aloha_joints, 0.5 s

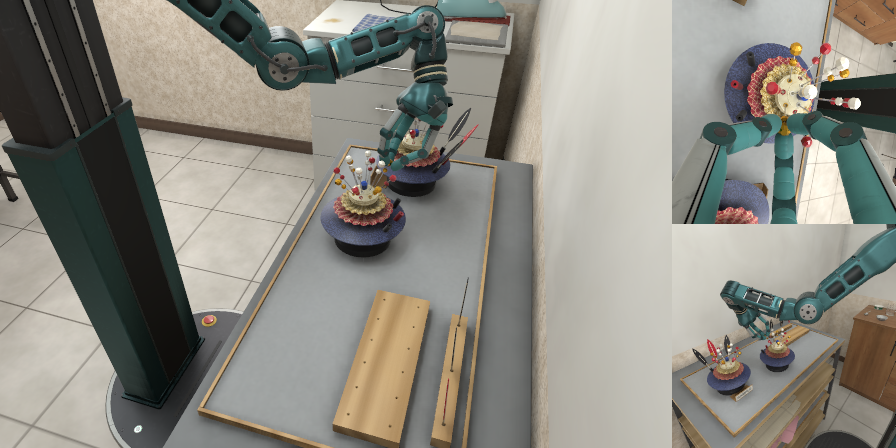R joints -29 37 67 -39 -101 -158, 492 120 180, -37 -45 -81, -92 29 26, 7, tips 0 -12 152, 11 6 152, -9 5 152. Torso joints 792. Base. Camera 638 -674 675, -24 74 -63, 95 30 -1
[-0.512, 0.648, 1.174, -0.672, -1.758, -2.750, 0.04, 0.000, -0.012, 0.152, 0.011, 0.006, 0.152, -0.009, 0.005, 0.152, 0.792, 0.000, 0.000, 0.000]

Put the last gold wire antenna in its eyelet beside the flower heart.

[-0.510, 0.629, 1.185, -0.671, -1.751, -2.747, 0.00, 0.000, -0.001, 0.147, -0.004, -0.001, 0.144, 0.004, -0.002, 0.144, 0.792, 0.000, 0.000, 0.000]
